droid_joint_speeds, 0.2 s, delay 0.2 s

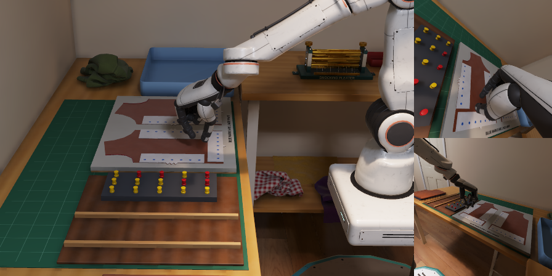R joints -1 -1 124 -62 43 49, 564 -99 84, -9 -23 -97, 89 -46 3, 6, tips 21 46 177, 22 85 178, 9 62 106, -14 57 94, -30 56 85. Torso joints 347. Base. Camera 547 1293 785, -1 -89 -46, -100 0 1

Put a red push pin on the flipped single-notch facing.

[-0.22, -0.18, 0.21, 0.09, -0.30, -0.32, 0.96, 0.000, 0.000, 0.000, 0.000, 0.000, 0.000, 0.000, 0.000, 0.000, 0.000, 0.000, 0.000, 0.000, 0.000, 0.000, 0.000, 0.000, 0.000, 0.00]
